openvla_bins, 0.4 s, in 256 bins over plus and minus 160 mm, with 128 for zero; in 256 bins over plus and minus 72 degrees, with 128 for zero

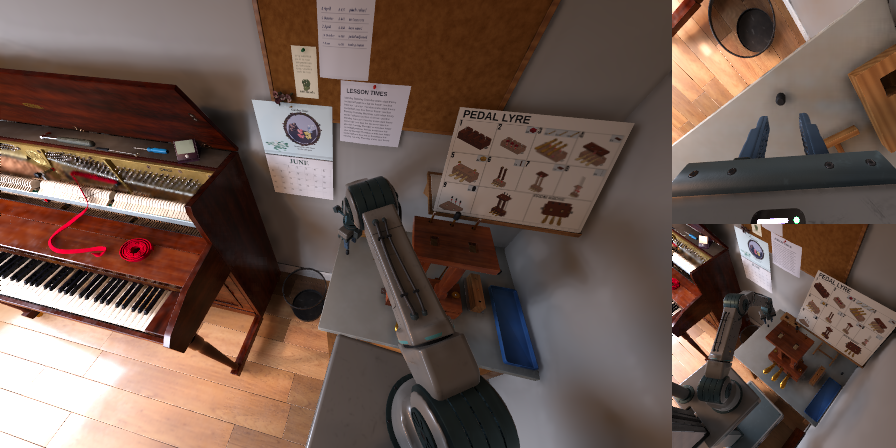R 62 82 1028, 0 66 75, 68 -55 48, 37. Base. Camera 920, 0 -65 -76

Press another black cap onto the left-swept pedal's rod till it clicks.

124 134 137 128 128 128 85 128 128 128
